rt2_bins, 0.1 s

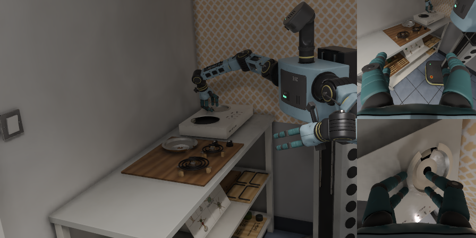R 205 -747 95, -39 -17 -91, -83 -36 42, 34, tips 19 -25 131, 19 25 131, -19 25 131, -19 -25 131. L 360 420 304, 5 -90 -43, -100 -5 -2, 112, tips 19 66 131, 19 -66 131, -19 -66 131, -19 66 131. Base. Camera 1022 1484 775, -25 -92 -30, -95 29 -9

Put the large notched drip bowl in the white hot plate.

0 131 129 134 129 127 129 166 128 128 128 128 128 128 128 128 128 128 128 128 128 128 128 128 128 128 0 128 128 128 128 128 128 128 128 128 128 128 128 128 128 128
